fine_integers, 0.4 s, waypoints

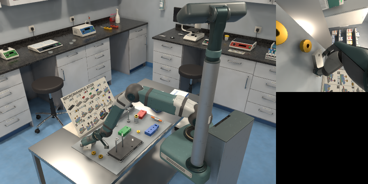R 690 272 22, 55 -27 -79, 44 90 0, 32, tips 16 14 125, 15 78 126, 6 44 68. Base. Camera -471 875 1125, 65 -58 -49, -67 -74 0
69012,27207,2238,5670,24290,-1909,3172,1570,1435,12467,1525,7844,12551,615,4370,6814,0,0,0

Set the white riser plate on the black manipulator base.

69159,27262,2148,7753,25447,-1826,3026,1586,1585,12460,1565,7643,12542,615,4370,7114,-1,0,8
